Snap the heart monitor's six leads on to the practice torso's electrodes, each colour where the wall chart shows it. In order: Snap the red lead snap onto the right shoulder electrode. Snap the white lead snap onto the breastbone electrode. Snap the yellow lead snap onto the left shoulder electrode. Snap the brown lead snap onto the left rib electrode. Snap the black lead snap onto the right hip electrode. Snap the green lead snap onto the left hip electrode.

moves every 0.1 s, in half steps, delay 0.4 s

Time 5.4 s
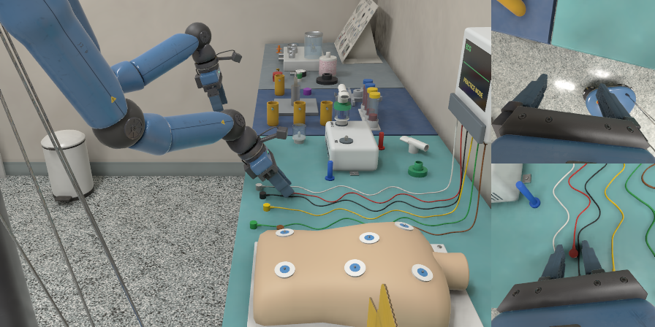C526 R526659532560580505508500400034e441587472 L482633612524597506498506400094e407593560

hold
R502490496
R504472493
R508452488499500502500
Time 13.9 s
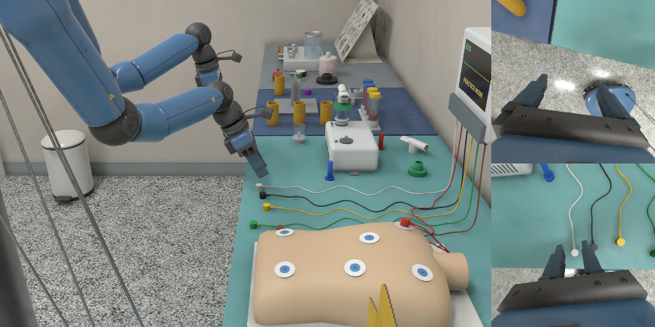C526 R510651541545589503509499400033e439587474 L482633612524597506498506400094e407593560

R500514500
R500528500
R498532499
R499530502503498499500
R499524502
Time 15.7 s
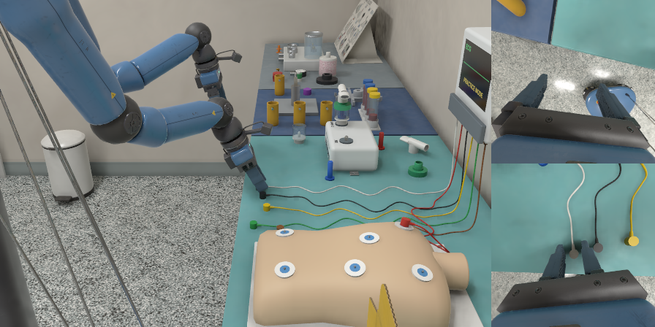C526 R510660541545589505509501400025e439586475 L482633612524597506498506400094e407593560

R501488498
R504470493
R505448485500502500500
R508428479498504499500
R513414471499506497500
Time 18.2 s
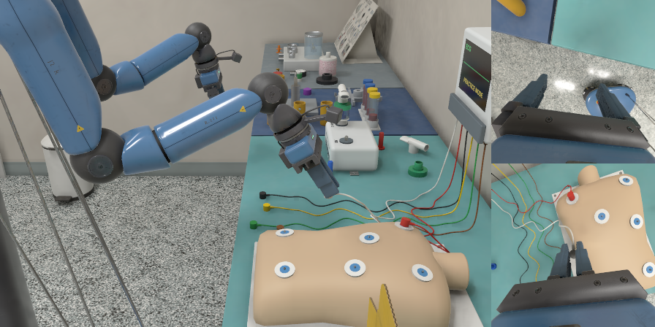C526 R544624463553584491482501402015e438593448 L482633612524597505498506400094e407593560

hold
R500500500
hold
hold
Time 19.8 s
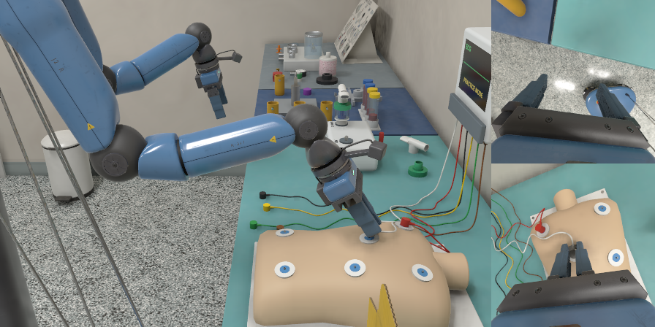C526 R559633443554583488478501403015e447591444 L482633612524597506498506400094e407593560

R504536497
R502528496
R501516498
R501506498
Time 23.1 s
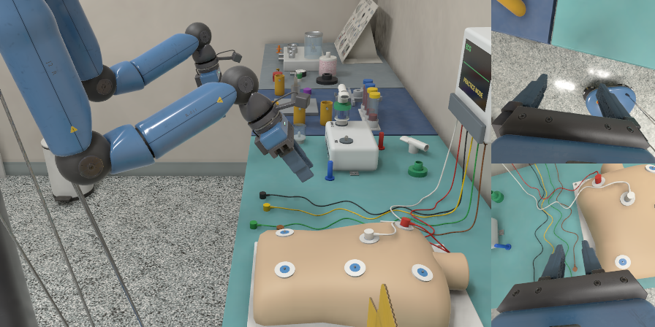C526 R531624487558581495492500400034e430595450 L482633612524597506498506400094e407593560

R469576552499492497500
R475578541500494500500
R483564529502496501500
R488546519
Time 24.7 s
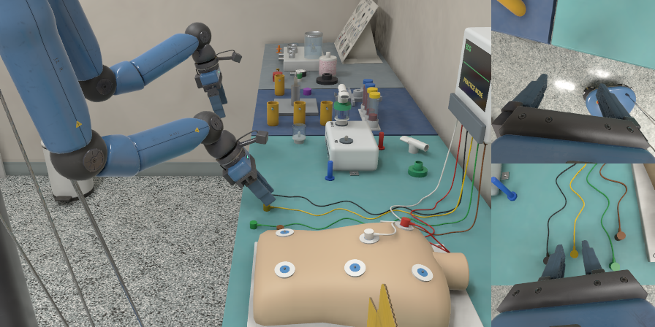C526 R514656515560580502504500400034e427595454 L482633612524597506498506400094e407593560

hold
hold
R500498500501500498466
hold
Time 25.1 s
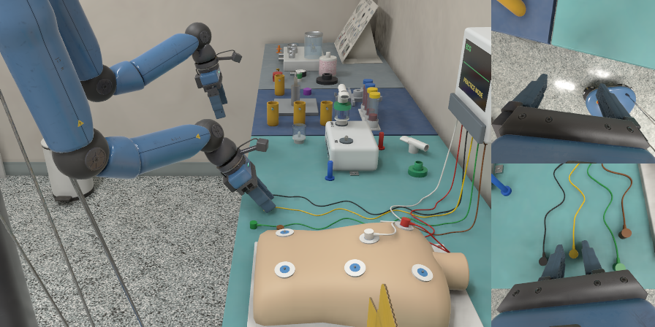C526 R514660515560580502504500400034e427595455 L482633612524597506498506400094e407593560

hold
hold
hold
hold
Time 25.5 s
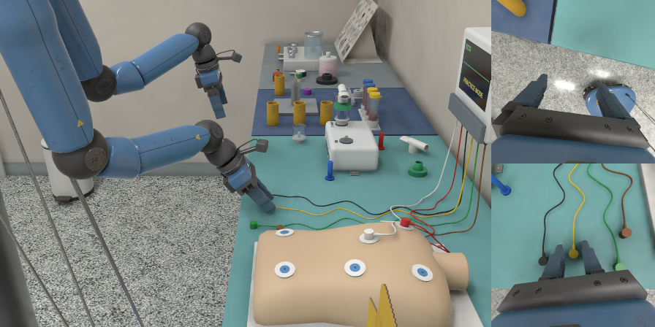C526 R514660515560580503504500400034e427595455 L482633612524597505498506400094e407593560

R500496500
R502482496
R505464489
R509440482501504503500
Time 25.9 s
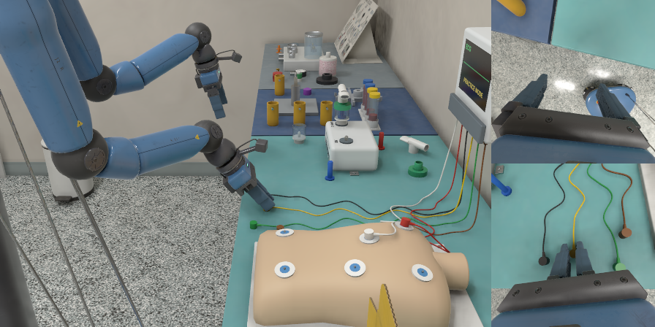C526 R514660515560580503504500400015e427595455 L482633612524597506498506400094e407593560

R511422479503506504500
R516414472503508504500
R521412463502508505500
R530418450502510505500
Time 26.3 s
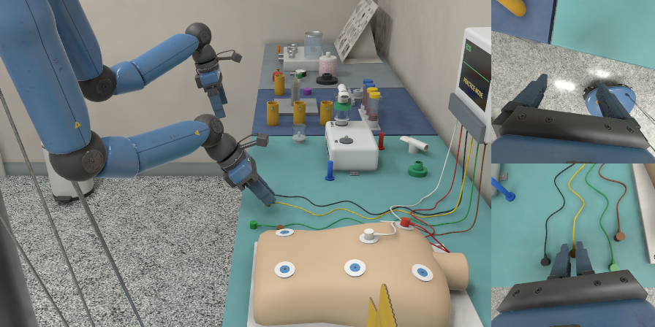C526 R515654513560580503504500400015e426595454 L482633612524597505498506400094e407593560

R536430437504512506500
R543448428504512506500
R548464419504512506500
R550480413504512506500
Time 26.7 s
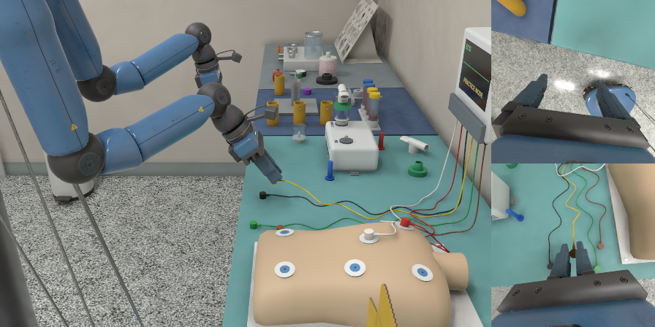C526 R520633505557582501497503400015e427595452 L482633612524597505498506400094e407593560

R551492412504514506500
R551500412504514506500
R553500413504514506500
R550502413503514508500
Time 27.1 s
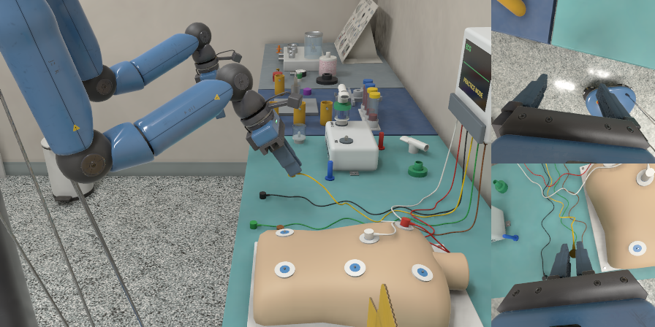C526 R529625490553585499489505401015e430595451 L482633612524597505498506400094e407593560

R551500412504512506500
R551500412504512506500
R551500412504512506500
R550500413504512506500
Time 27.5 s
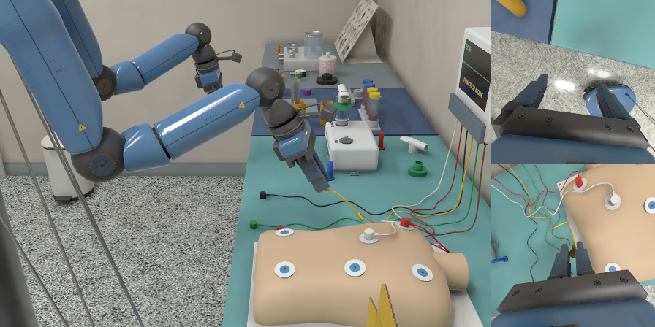C526 R541625471548588496479507403015e437593449 L482633612524597505498506400094e407593560

R551500412504512506500
R553500413504512506500
R550500413504510506500
R549504417503510504500
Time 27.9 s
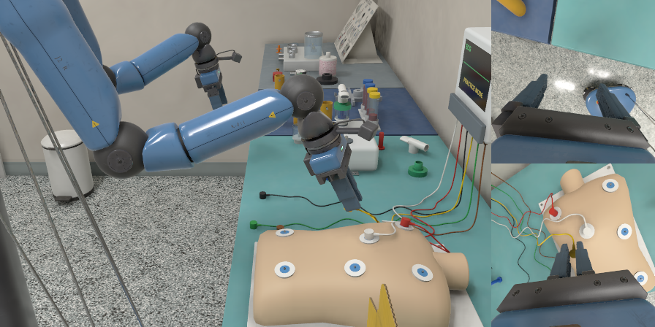C526 R552625451542590495470509405015e448590446 L482633612524597505498506400094e407593560

R543508423501508503500
R535510439501504503500
R524510456500502500500
R511508479
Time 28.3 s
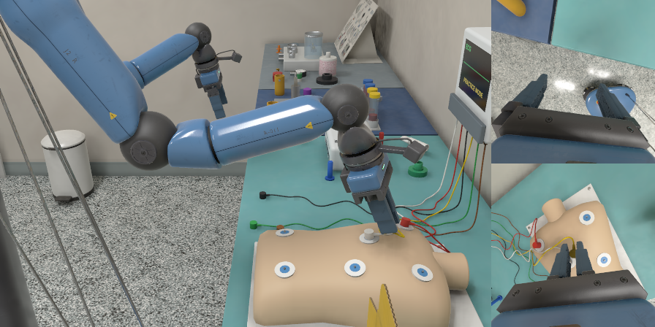C526 R564626432537593494461510408015e462584440 L482633612524597505498506400094e407593560

R503502495
R499498502500500500500
hold
hold
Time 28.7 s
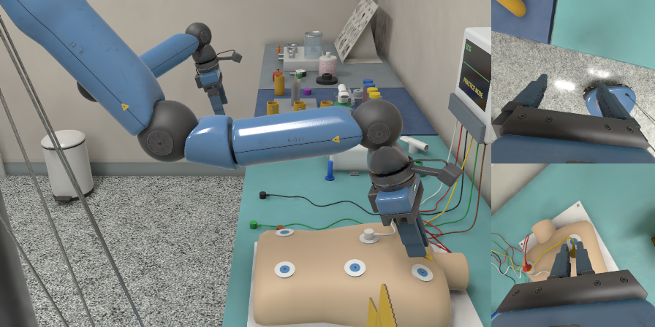C526 R571628420536593494458510410015e471577435 L482633612524597506498506400094e407593560

R512512495
R522522491
R524526492
R521526495
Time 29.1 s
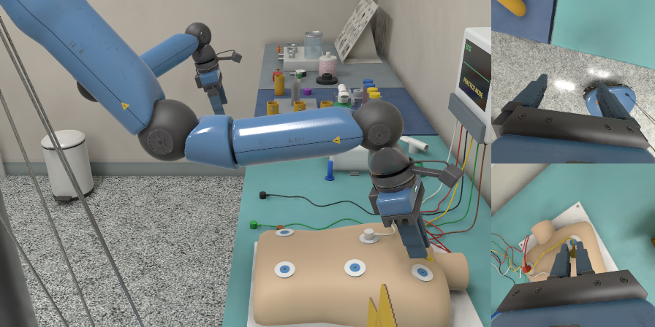C526 R571628420536593494458510410015e471577434 L482633612524597505498506400094e407593560

R511520496
R500516500
R496518504
R493524505
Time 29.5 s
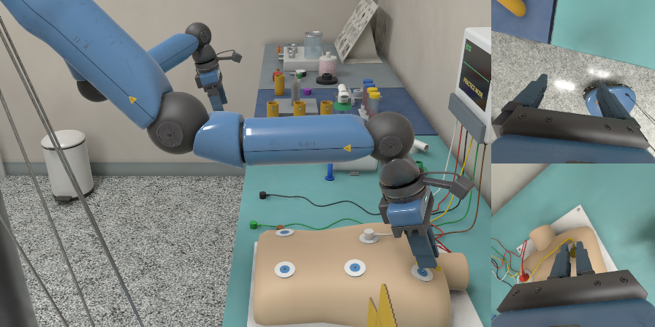C526 R576633419536593494458510410015e475574434 L482633612524597506498506400094e407593560

R492532507
R489544508
hold
R490540506
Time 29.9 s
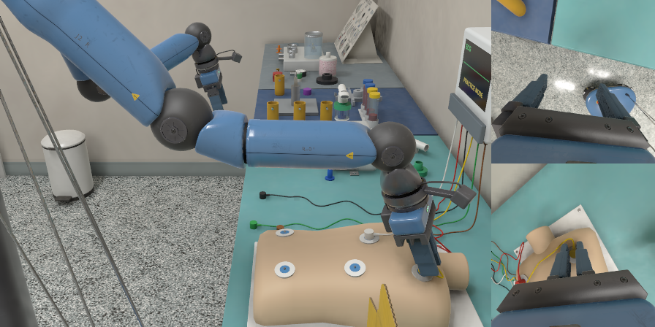C526 R577636419537593494458510410015e477572433 L482633612524597505498506400094e407593560

R493530505
R495518502
R497508501
R498500499
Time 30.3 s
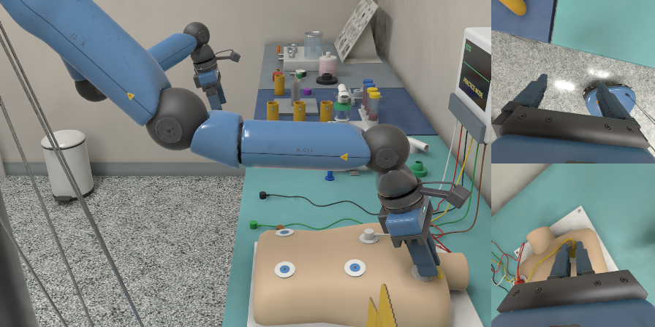C526 R576637419539592493458511410015e476573434 L481633612524597505498506400094e407593560

R501498498
hold
hold
R500500500500500500518
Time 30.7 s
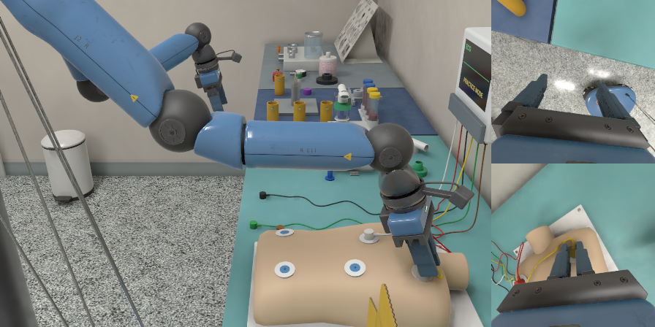C526 R576637419537593494458510410015e476573434 L482633612524597506498506400094e407593560

hold
R500502500
hold
hold
R500498500
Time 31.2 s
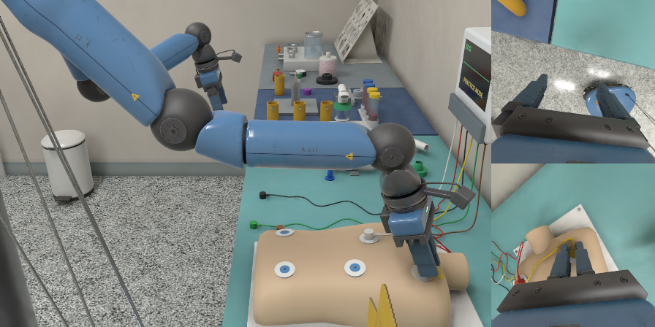C526 R576637419536593494458510410015e477572433 L482633612524597506498506400094e407593560

R500496500
R500492500
R498474504
R492458512
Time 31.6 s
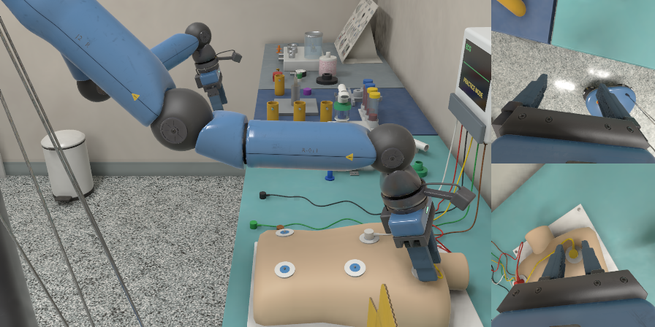C526 R577637419536593494458510410033e477572433 L482633612524597506498506400094e407593560

R474456534498498499500
R458466557
R446480571497496501500
R441492578496494500500
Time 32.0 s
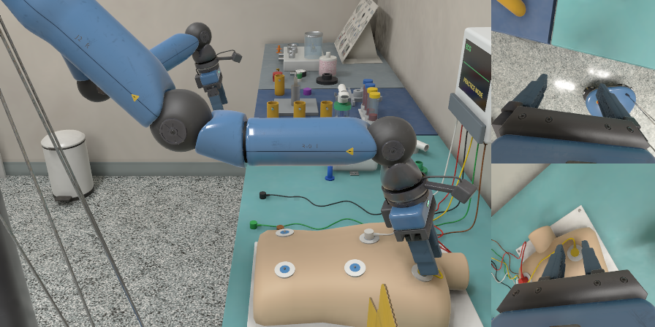C526 R576633420536593494458510410033e476573434 L482633612524597506498506400094e407593560

R438500579496494498500
R439500581496492498500
R440500579496492498500
R440500579496492498500
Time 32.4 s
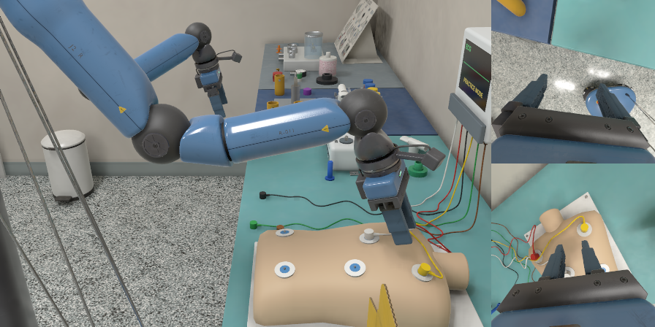C526 R567626432537593493461509408033e467580439 L482633612524597506498506400094e407593560

R439500577496492500500
R440500579497492501500
R440504579496492498500
R441508578496492498500
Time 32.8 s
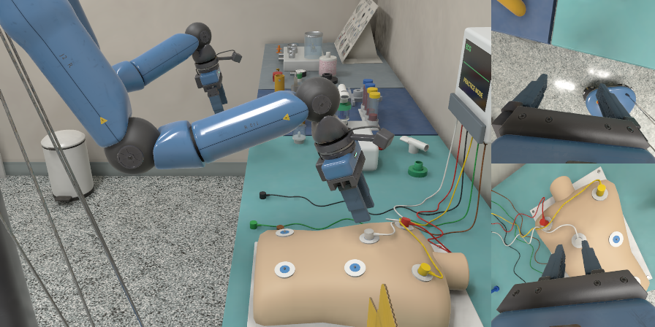C526 R553626449539592492466507406033e454588445 L482633612524597506498506400094e407593560

R443518574496492498500
R444532570496494498500
R449548566498494499500
R456562561498494499500
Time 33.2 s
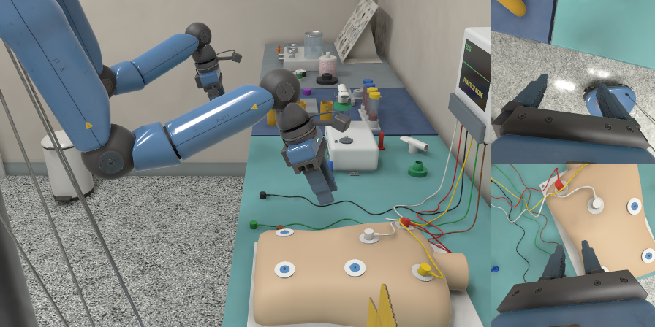C526 R539627467541591492472504404033e442592449 L482633612524597506498506400094e407593560

R465570547498494499500
R472570537498494499500
R480560526
R487544518
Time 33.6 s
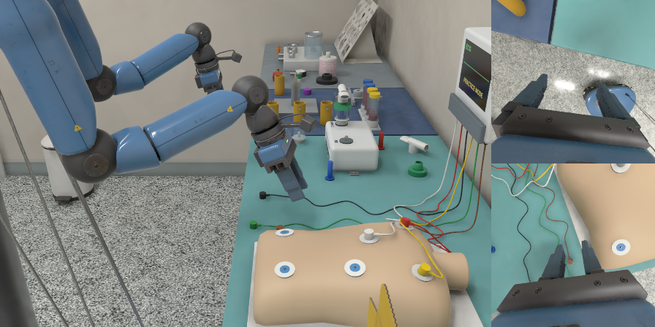C526 R527635482542590491477502403033e433594450 L482633612524597506498506400094e407593560

R492522507
R497506501
hold
hold
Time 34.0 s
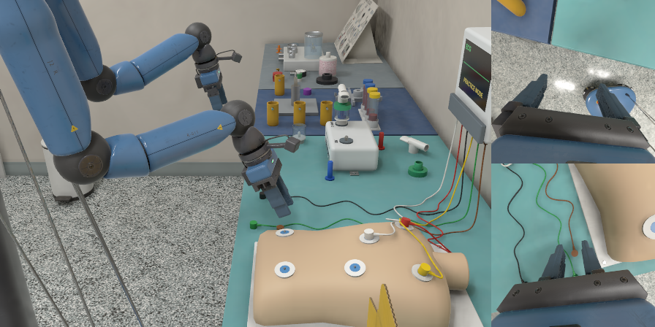C526 R521649489543590491480500402033e429595451 L482633612524597506498506400094e407593560

hold
R500514500
R500528500
R498534499
R500530500
R500524500
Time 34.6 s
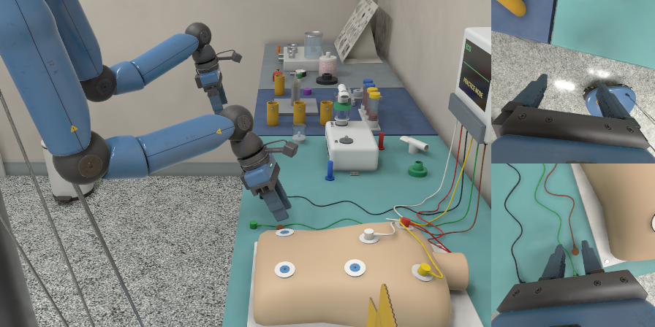C526 R521651490543590491480500402033e429595451 L482633612524597505498506400094e407593560

R500516500
R498510499
hold
hold
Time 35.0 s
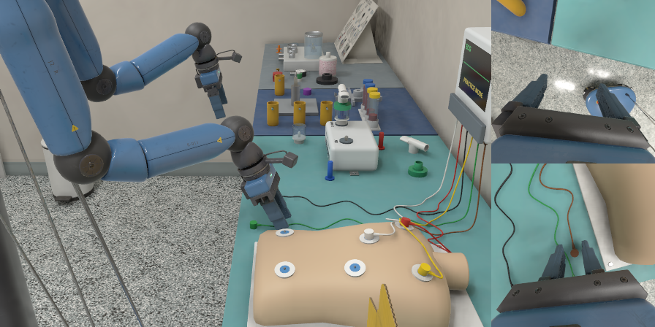C526 R521658490543590491480500402033e429595451 L482633612524597506498506400094e407593560

R500498500
hold
hold
R500500500500498500466
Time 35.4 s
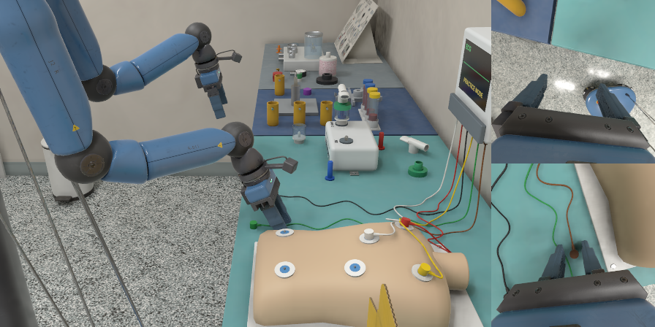C526 R521660490543590491480500402033e430595451 L482633612524597506498506400094e407593560

hold
hold
hold
hold
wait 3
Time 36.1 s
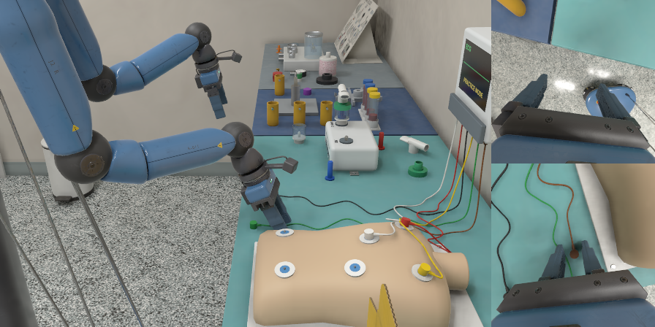C526 R521660490543590492480500402029e430595451 L482633612524597506498506400094e407593560

R502488496
R502470492
R504448484500502500500
R506426479503504499500
R510412471505506498500
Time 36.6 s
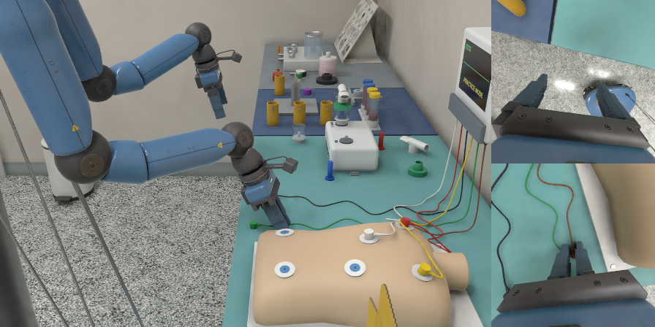C526 R521660490543590492480500402015e429595451 L482633612524597505498506400094e407593560

R513406462506508496500
R515412447507508495500
R521424432510510494500
R525442419510510494500
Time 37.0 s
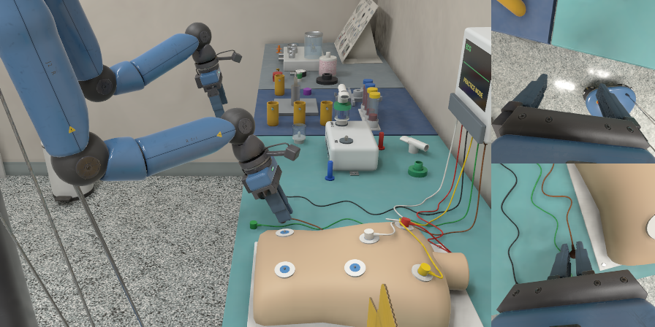C526 R522649487543590492479502402015e428595449 L482633612524597505498506400094e407593560

R527462406510510494500
R528480400510512494500
R529492398510512494500
R532498397510510494500
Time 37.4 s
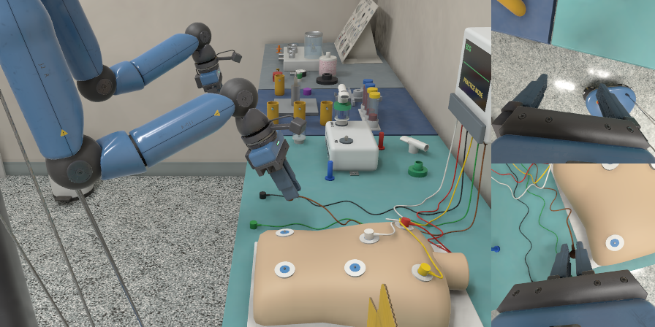C526 R526630475546589495473509404015e427595447 L482633612524597505498506400094e407593560

R530498396510510494500
R528502400509508496500
R529510407506508496500
R528518422504506497500
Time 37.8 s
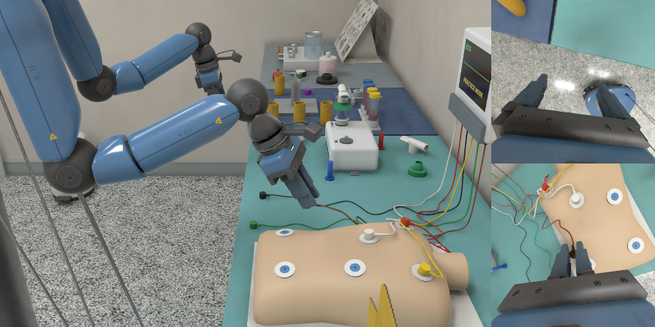C526 R532625454549587499466518408015e427596443 L482633612524597505498506400094e407593560

R523524442504504497500
R514520467
R505508487
hold
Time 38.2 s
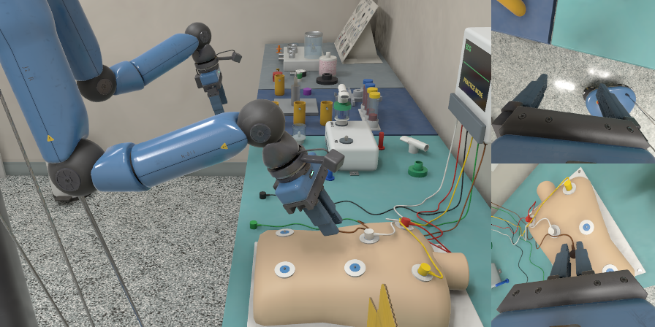C526 R539626432552585502461526412015e431595440 L482633612524597505498506400094e407593560

hold
hold
hold
R513508497
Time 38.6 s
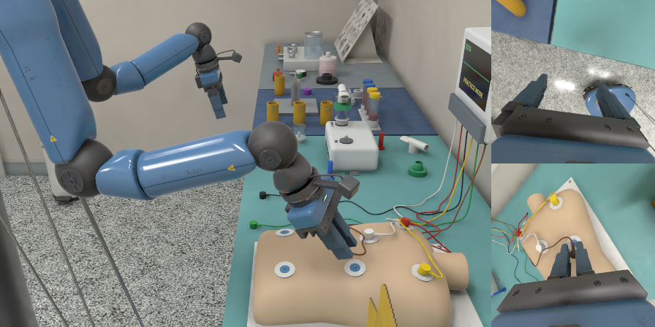C526 R543630424553585503460528413015e434594438 L482633612524597506498506400094e407593560

R523516494
R523518494
R520518496
R513516500
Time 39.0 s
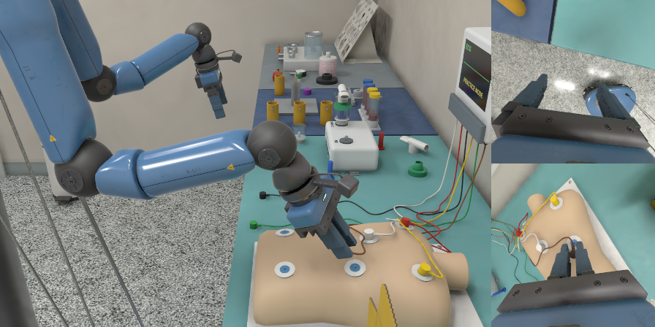C526 R543629424553585502460528413015e434594438 L482633612524597505498506400094e407593560

R505516503
R503518504
R502522505
R505528507
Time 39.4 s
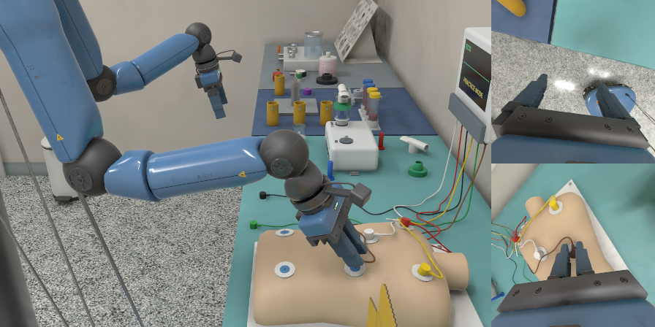C526 R548633423553585503460528413015e438593437 L482633612524597506498506400094e407593560

R506538510
R507536508501500503500
R506534505
R504524504
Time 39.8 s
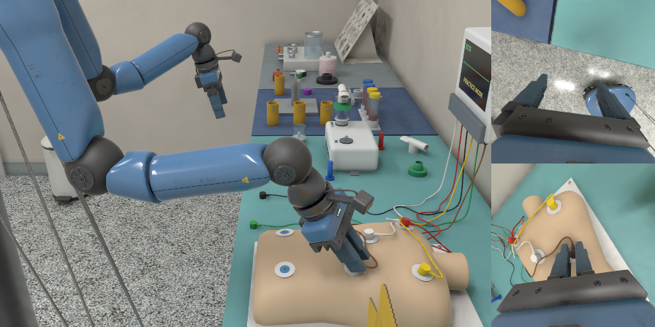C526 R548636423554584502460528413015e439593437 L482633612524597505498506400094e407593560

R503514504
R502504501
R502498501
R502496501
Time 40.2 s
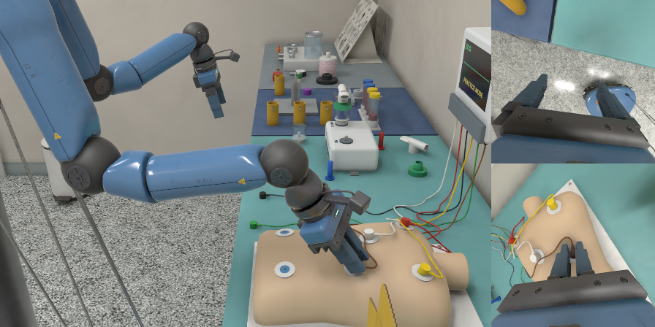C526 R548636423555583501460528413015e439593437 L481633612524597505498506400094e407593560

hold
hold
R502496501500500500519
R504498502
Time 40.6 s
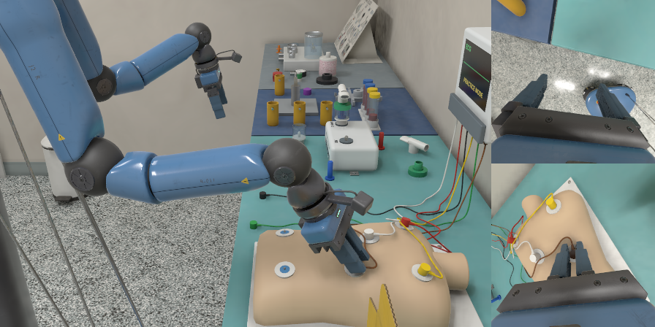C526 R548636423553585502460527413015e439593437 L482633612524597506498506400094e407593560

hold
R502498501
hold
hold
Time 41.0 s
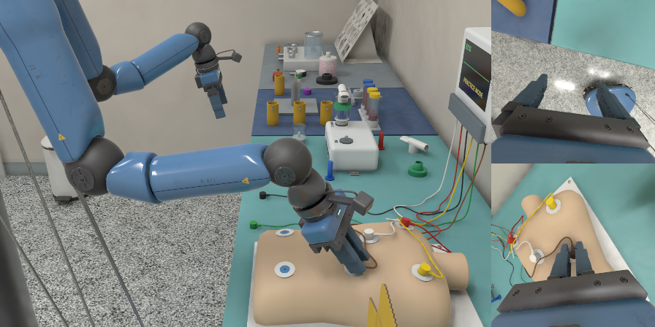C526 R548636423553585502460527413015e439593437 L482633612524597506498506400094e407593560

R498498499
R497492501
R491474504
R483456516500498500500
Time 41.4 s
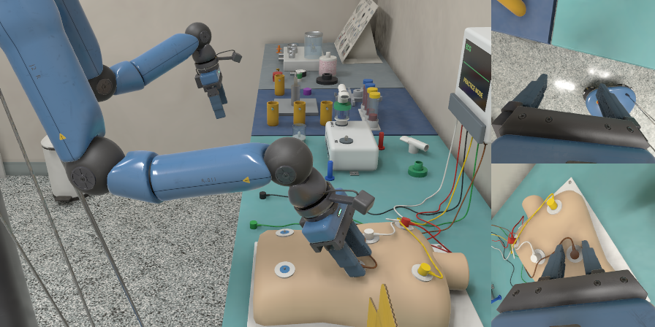C526 R549636423553585502460527413034e439593437 L482633612524597506498506400094e407593560

R475456546497496501500
R470466577495494502500
R468480594495490502500
R469492601495488502500
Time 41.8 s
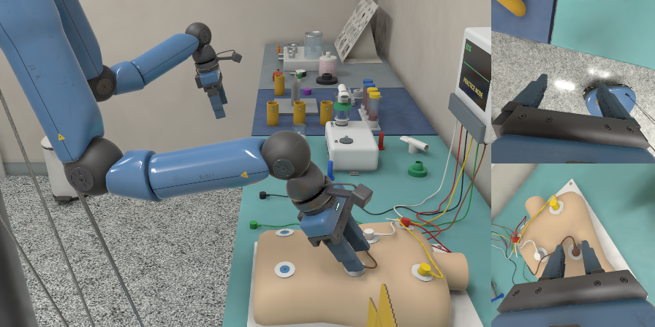C526 R547631425553585502460528413034e438594438 L482633612524597506498506400094e407593560

R470500604494488504500
R470502604494488504500
R468502603495488502500
R468500603493486501500
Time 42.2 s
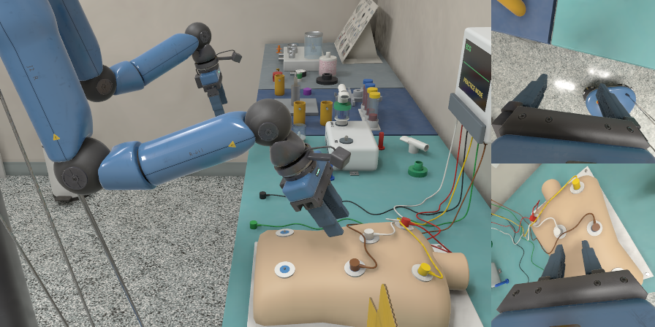C526 R540626441552585502465524409034e433595441 L482633612524597506498506400094e407593560

R470500604492486503500
R471500602494486504500
R471500602494484504500
R470500604492484503500
